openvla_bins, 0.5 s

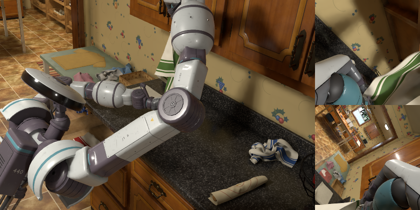R 81 -355 1515, 17 50 85, -54 -67 50, 0, tips 21 50 154, 30 63 155, 4 62 155. L 97 38 1773, 37 46 -81, -93 13 -35, 0, tips 21 -49 154, 30 -65 156, 5 -61 154. Base. Camera 1957, 6 -88 -47

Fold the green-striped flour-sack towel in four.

146 154 111 122 125 148 0 128 128 128 128 128 128 128 128 128 100 97 144 161 123 133 0 128 128 128 128 128 128 128 128 128 128 128 128
